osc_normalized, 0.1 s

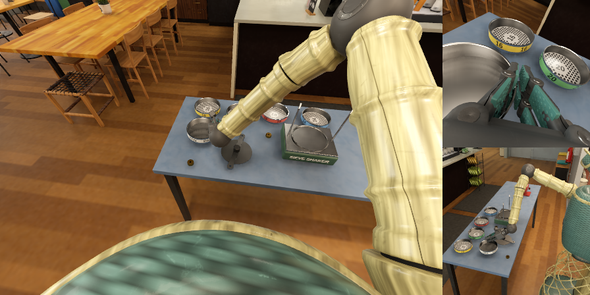R 771 179 77, 81 26 -53, 31 -95 -1, 5. Base. Camera 125 16 701, 62 13 -77, 21 -98 0

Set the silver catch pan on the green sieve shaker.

[-0.039, -0.133, 0.051, 0.006, -0.002, -0.037, 1.00, 0.000, 0.000, 0.000]
